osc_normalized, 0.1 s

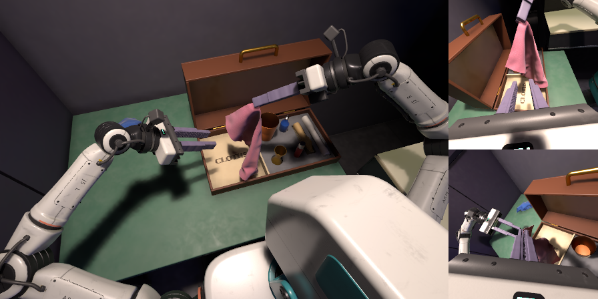R 467 -47 1151, 30 77 -57, 45 -64 -63, 2. L 456 96 1039, 20 -79 -57, -97 -24 -2, 32. Base. Camera 81 128 1584, 52 -11 -85, -22 -98 -1

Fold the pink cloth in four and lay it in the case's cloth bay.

[0.020, -0.012, 0.108, -0.038, -0.132, 0.037, 0.94, -0.004, 0.002, 0.003, -0.002, 0.002, -0.004, 0.45, 0.000, 0.000, 0.000]
